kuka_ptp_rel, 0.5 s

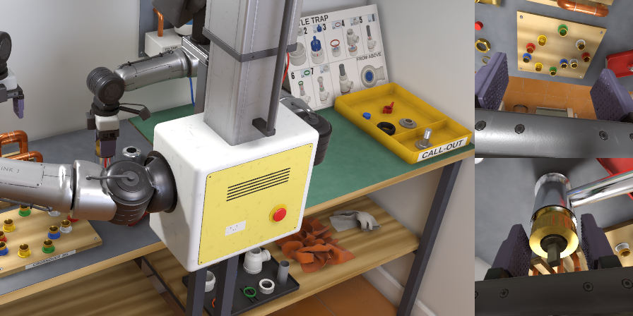R joints 95 6 -94 97 95 -86 -164, 438 84 116, -1 0 -100, -97 26 1, 57. L joints 115 67 -91 112 107 -106 47, 430 360 277, 0 0 -100, 0 -100 0, 94. Torso joints 383. Camera -998 779 1172, 65 -51 -56, -56 -82 11

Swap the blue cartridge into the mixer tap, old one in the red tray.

R: PTP_REL {A1 0.97, A2 0.00, A3 -1.19, A4 0.09, A5 0.74, A6 1.44, A7 49.93}
L: PTP_REL {A1 -0.07, A2 0.06, A3 -0.04, A4 0.09, A5 -0.06, A6 0.09, A7 0.01}
SET_torso({t1 0.8})
